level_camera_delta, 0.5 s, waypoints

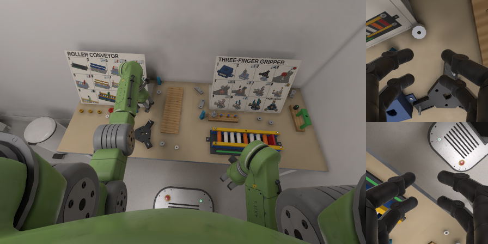R 194 648 106, 0 100 0, -77 0 -64, 26, tips 18 -21 146, 18 21 147, -18 21 146, -18 -21 146. L -212 719 483, -1 100 1, 88 1 -48, 33, tips 19 25 147, 18 -24 147, -18 -24 147, -18 24 147. Base. Camera 809, 0 88 47, 100 0 0

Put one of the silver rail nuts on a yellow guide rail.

R500500499500500500499t500500500i500500500m500499500r500501500 L502527520502438499501t500500500m500500500r500500500
